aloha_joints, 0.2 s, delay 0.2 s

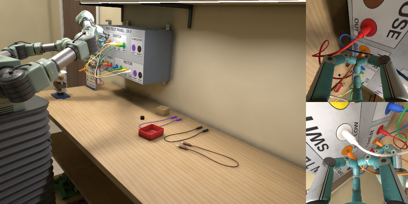R joints 111 0 -81 55 -136 79 67, 731 76 360, 78 24 -57, -59 57 -57, 1, tips 0 -6 130, 8 4 133, -9 4 133. L joints 95 34 -85 78 -108 45 41, 742 105 220, 69 -53 -49, 70 31 64, 1, tips 0 6 130, 8 -4 132, -9 -5 132. Torso joints 240. Base. Camera -404 -1156 533, 77 56 -31, 60 -80 5
[1.658, 0.600, -1.478, 1.363, -1.891, 0.786, 0.708, 0.01, 0.000, 0.006, 0.130, 0.008, -0.004, 0.132, -0.009, -0.005, 0.132, 1.937, 0.007, -1.413, 0.959, -2.369, 1.372, 1.166, 0.01, 0.000, -0.006, 0.130, 0.008, 0.004, 0.133, -0.009, 0.004, 0.133, 0.240, 0.000, 0.000, 0.000]

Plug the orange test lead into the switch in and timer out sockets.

[1.653, 0.574, -1.474, 1.313, -1.870, 0.783, 0.672, 0.00, 0.000, 0.000, 0.126, -0.006, 0.003, 0.121, 0.005, 0.002, 0.121, 1.928, -0.004, -1.408, 0.910, -2.360, 1.351, 1.136, 0.00, 0.000, -0.001, 0.127, -0.006, -0.003, 0.122, 0.005, -0.003, 0.121, 0.240, 0.000, 0.000, 0.000]
